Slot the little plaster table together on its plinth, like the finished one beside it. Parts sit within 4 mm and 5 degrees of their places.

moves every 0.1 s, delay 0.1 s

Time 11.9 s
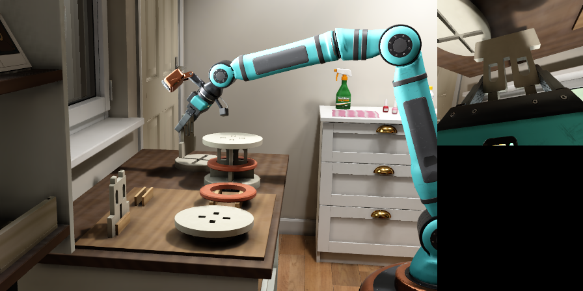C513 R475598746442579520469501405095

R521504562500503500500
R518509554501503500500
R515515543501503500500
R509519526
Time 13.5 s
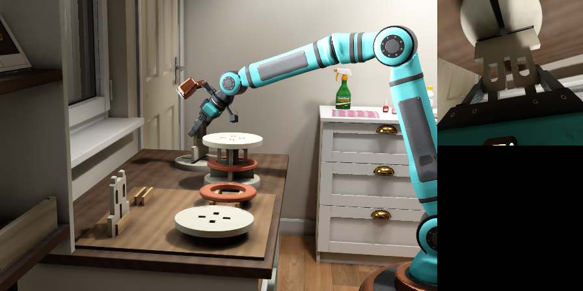C513 R484608774443579523464501407095

R501499499
R500501499
R500502499
R500503500
R501502500
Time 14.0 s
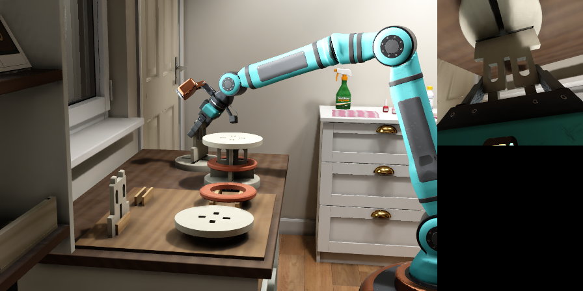C513 R484609774443579523464501407095

R501502500
R501502499
R501503499
R501504500
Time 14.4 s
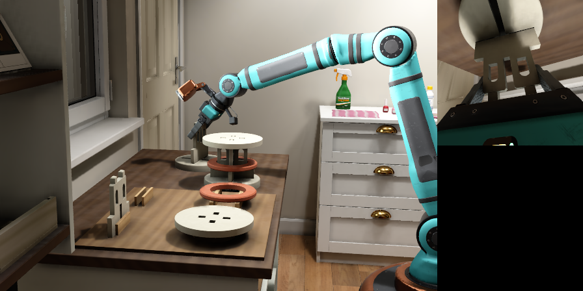C513 R484610774443579523464501407095

R501504500
R501504500
R501504499
R501504499
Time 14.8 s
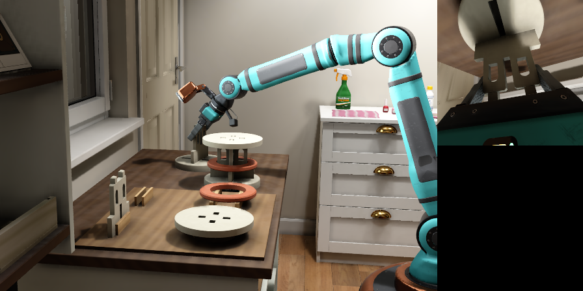C513 R484611774443579523464502407095

R501504500
R501504500499500500500
hold
hold
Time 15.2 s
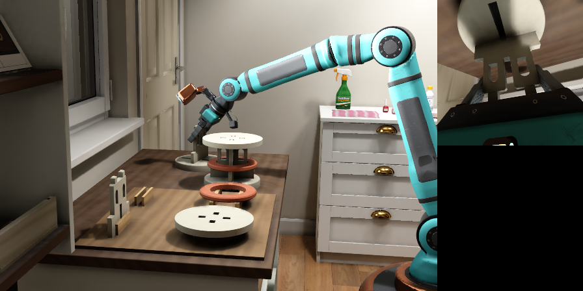C513 R484613774443579523464501407096

hold
R501499499
hold
hold
hold
hold
hold
R501498499500500500500
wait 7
R501499500500500500514
hold
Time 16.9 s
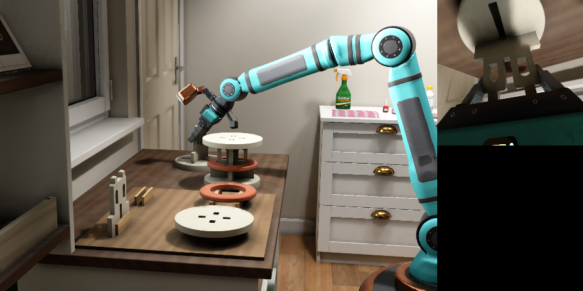C513 R484613774442579523464501407095

hold
hold
R501496499
R505487498
R509474495500500499500
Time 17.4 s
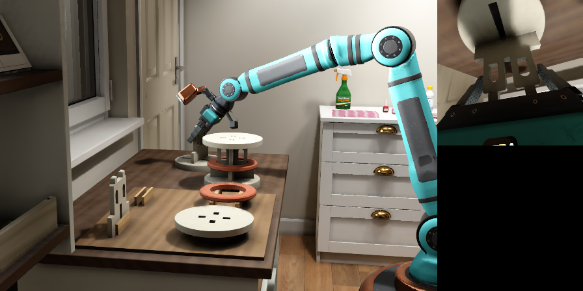C513 R484613774442579523464501407109

R513459487
R514451477
R508457461500499500500
R500469447500498500500
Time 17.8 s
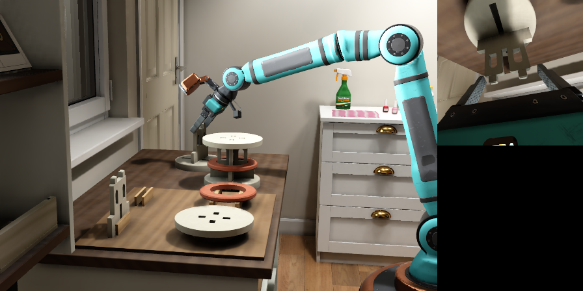C513 R487601770443579523464501407109

R491485436500497500500
R487495433
R485500432500498500500
R485502432499497500500
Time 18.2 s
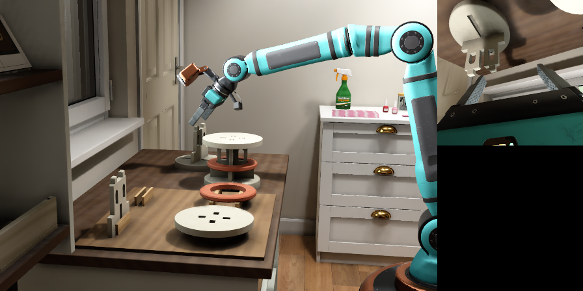C513 R485594750443579522467501406109

R485502432
R485502432499497501500
R485502432500497501500
R485502433500497500500
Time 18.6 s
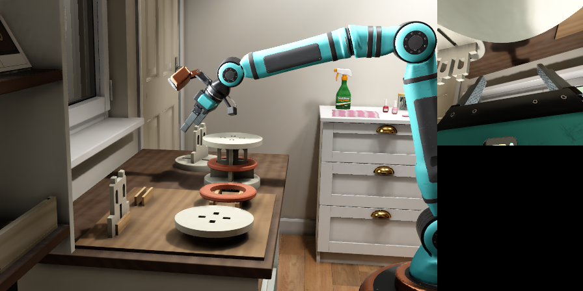C513 R480595726442579520469501405109

R485502433
R484502433499498500500
R484501433499497501500
R485501433
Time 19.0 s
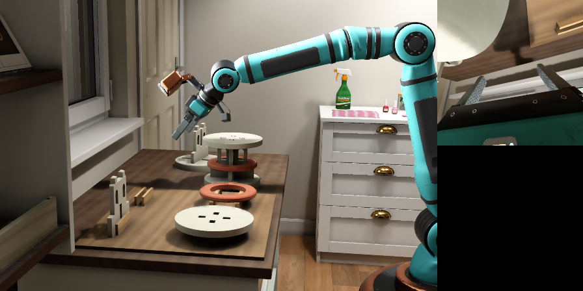C513 R474596703442579519472502404109

R485502433499497500500
R485502432499497500500
R485501433500497500500
R485501433500497500500
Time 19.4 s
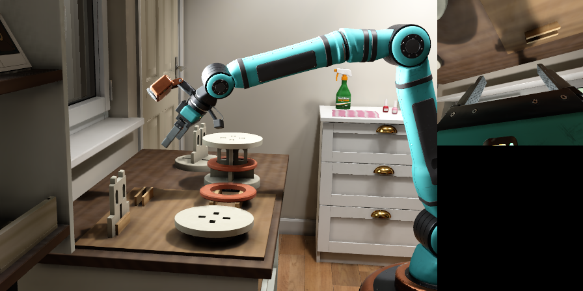C513 R468597679441579516475501403109

R485501433
R485501433499498500500
R485501433499497501500
R485501433
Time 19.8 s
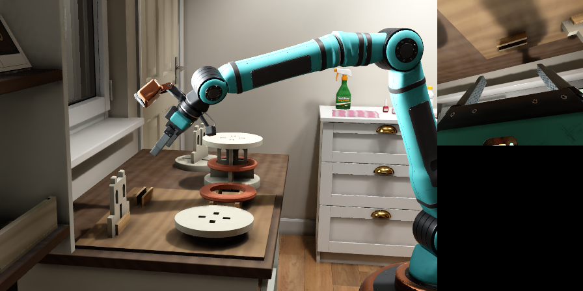C513 R462598655441579515477501403109

R485502433499497501500
R485501433500497500500
R485501433
R485501433500497500500
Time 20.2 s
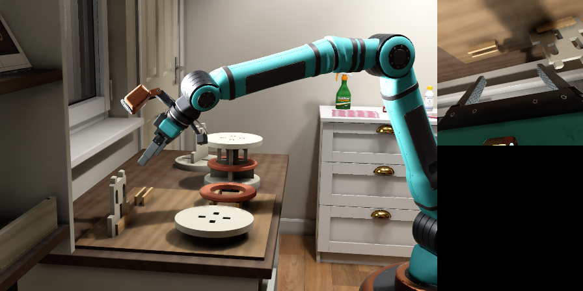C513 R456599631440579513480501402109

R485501435
R486501440499497501500
R489501452
R493500466
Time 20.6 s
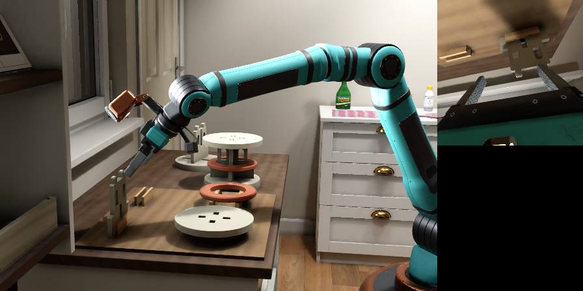C513 R450600608440579511483501401109

R497498482
hold
hold
hold
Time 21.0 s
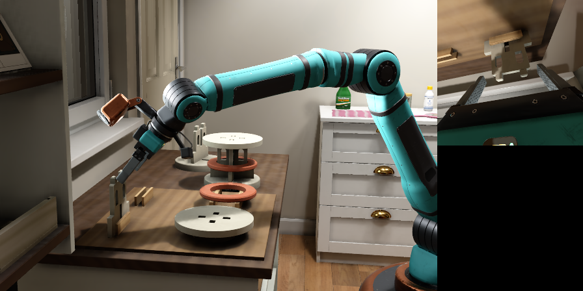C513 R448601599439579510484501401109

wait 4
R502498501
hold
hold
R496504502
R491510503
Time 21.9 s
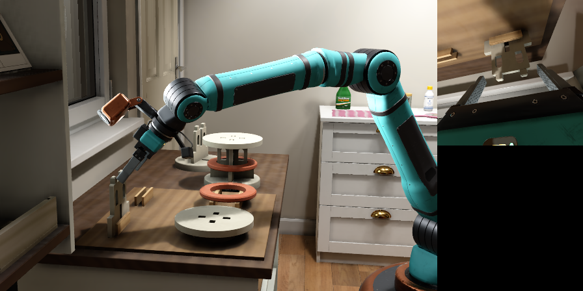C513 R448601599439579510484500401109

R486517504
R485519503
R484520503
R484519503
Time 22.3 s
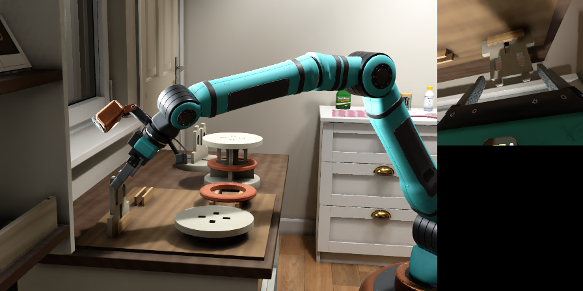C513 R444606600439579510484500401109

R486516503
R490513503
R494506502
hold
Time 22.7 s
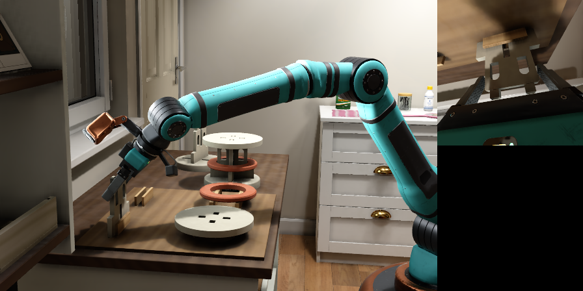C513 R438613601440579510484500401109

hold
R501498500499500500460
R501498500499500500460
R501498501500500500460
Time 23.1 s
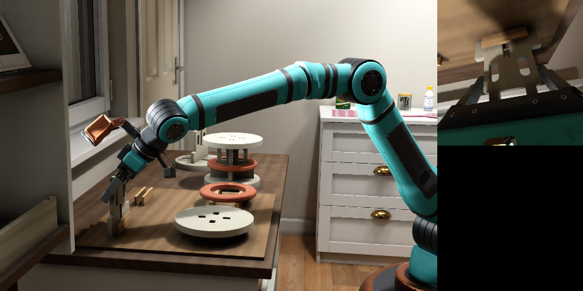C513 R438614601439579510484500401102

R502498501500500500490
R502496500500500500490
R501486500500500500490
R501472500
R501454501
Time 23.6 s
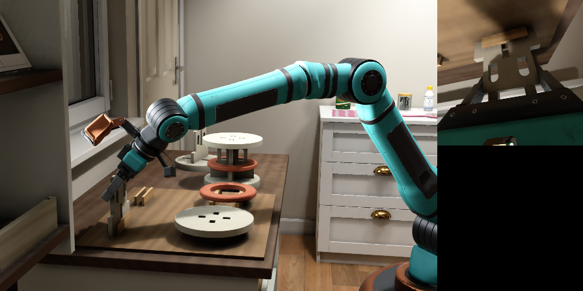C513 R438613601440579510484500401095

R503442505500501501500
R506444521500505501500
R510454539500511501500
R514469557500515500500
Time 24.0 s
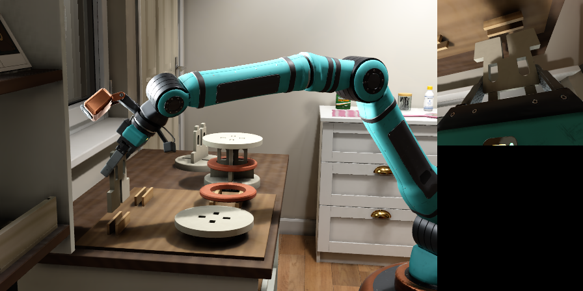C513 R438596603440579511483500402095

R516480564500518500500
R517485569500519500500
R518488569500520500500
R518487570501520500500
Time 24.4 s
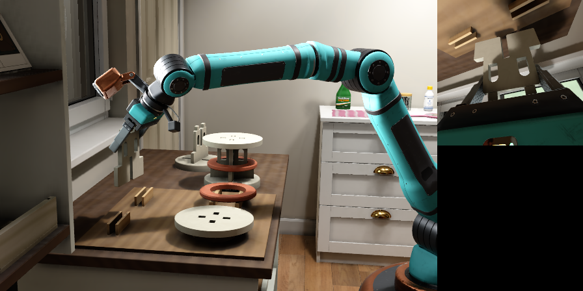C513 R443588624443579522463499407095

R519488570501520500500
R518487570501520500500
R519488569500519500500
R519489569500520499500
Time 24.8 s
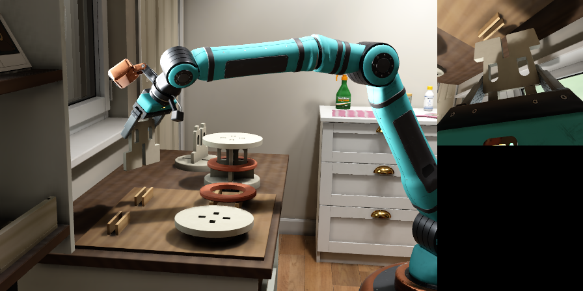C513 R449584649449579535442499418095

R519488569500520500500
R519489569501520500500
R520489570501520500500
R521490569501520499500
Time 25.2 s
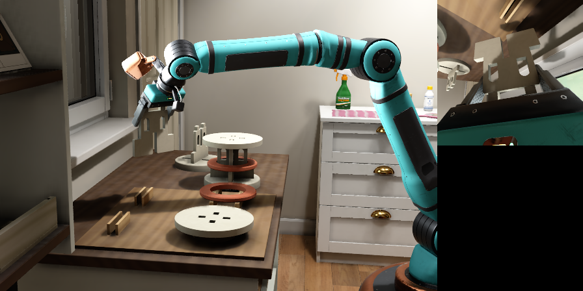C513 R455580673459579546425499434095

R521490569500520499500
R521491568500520500500
R522491568501520500500
R522492568501520500500
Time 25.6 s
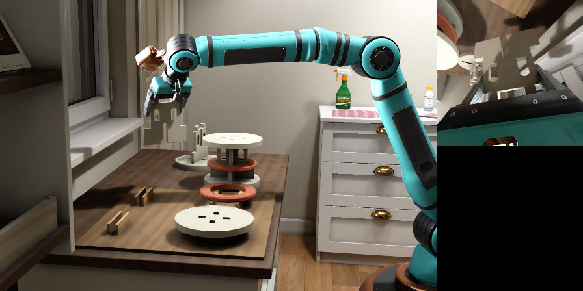C513 R462577697472579554411500454095

R522492568501520500500
R522493568500520500500
R523493568500520500500
R524493568501520499500
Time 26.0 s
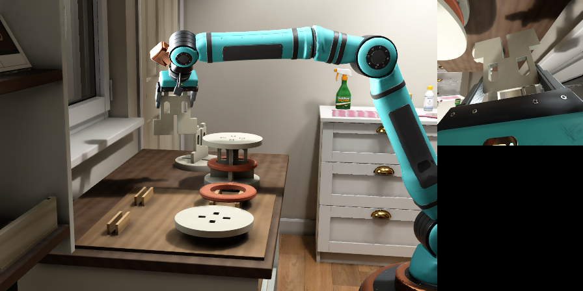C513 R470575720485579559403500477095

R524494567501520499500
R524494567501520499500
R523494566500520500500
R523494567500520500500
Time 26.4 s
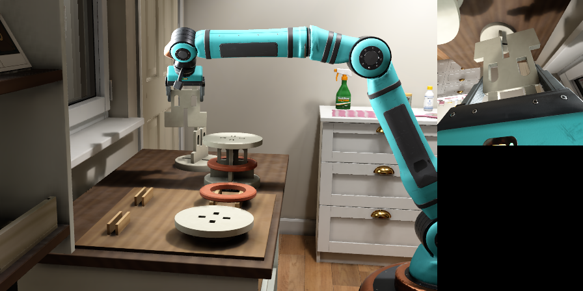C513 R478573744500579561400500501095

R523494566500519500500
R523496563501518500500
R520499556501517500500
R515507540501512499500
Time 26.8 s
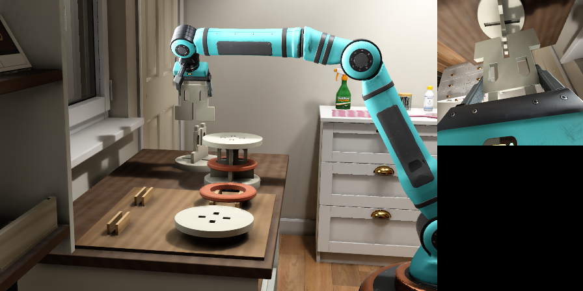C513 R486572767514579559403500524095

R509512523500507499500
R504511509500503500500
hold
hold
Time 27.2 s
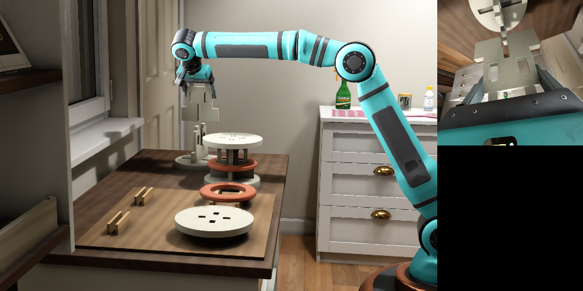C513 R489575777522579557406501535095

R501499500
hold
hold
hold
R501499499
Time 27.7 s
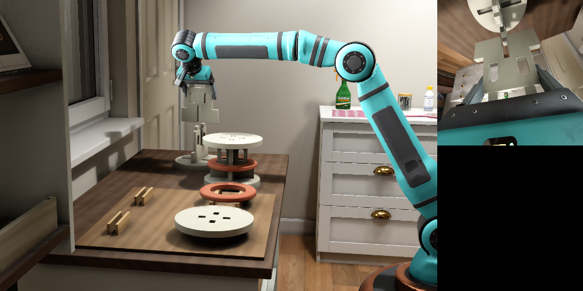C513 R489576778522579557406500535095

hold
hold
hold
R502507499
R502517498500501500500
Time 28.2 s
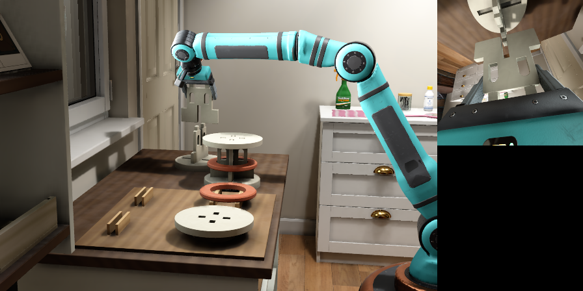C513 R489576777522579557406500535095

R502526498
R501530499
R501532499
R501533499
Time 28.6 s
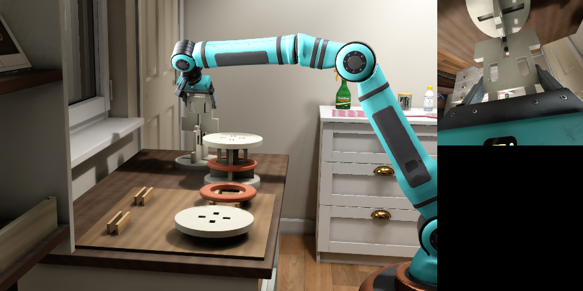C513 R490585777522579557407500536095

R501535500
R501535500
R501535500
R501534500
